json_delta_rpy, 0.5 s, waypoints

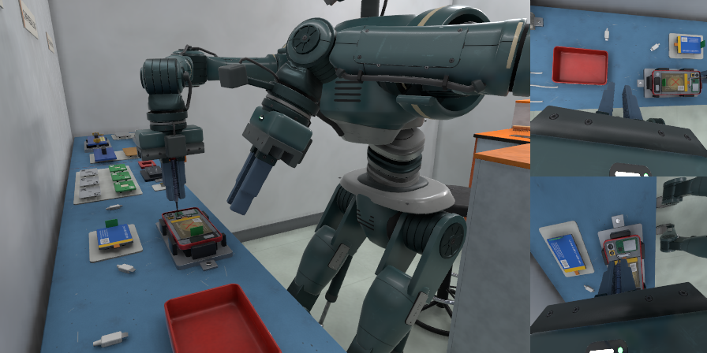R 472 -4 82, -1 -1 -100, -100 -5 1, 9. L 437 232 135, 49 -11 -87, -20 -98 1, 16. Base. Camera 592 629 290, -42 -86 -28, -90 44 -2

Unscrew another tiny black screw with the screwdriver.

{"right": {"position": {"x": 0.2, "y": -0.2, "z": -1.9}, "rotation": {"roll": 0.8, "pitch": -0.1, "yaw": 64.8}, "grip": 0.00}, "left": {"position": {"x": 0.2, "y": 0.1, "z": -0.3}}, "base": {"forward": -0.1, "left": 0.0, "turn_left": 0.0}}
